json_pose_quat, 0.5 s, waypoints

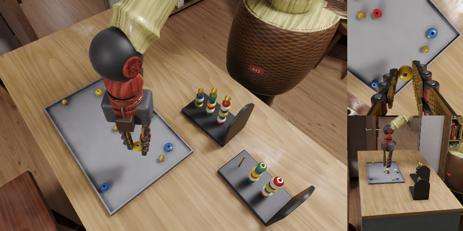R 747 -131 137, 5 1 -100, -48 88 -1, 25. Base. Camera 920 93 668, -46 -31 -83, -55 84 0
{"arm": {"position": [0.747, -0.131, 0.137], "rotation": [0.024, -0.245, 0.969, 0.001], "gripper": 0.025}, "base": [0.000, 0.000, 0.000]}

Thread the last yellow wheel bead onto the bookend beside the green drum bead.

{"arm": {"position": [0.685, -0.027, 0.162], "rotation": [0.020, -0.430, 0.903, 0.010], "gripper": 0.022}}
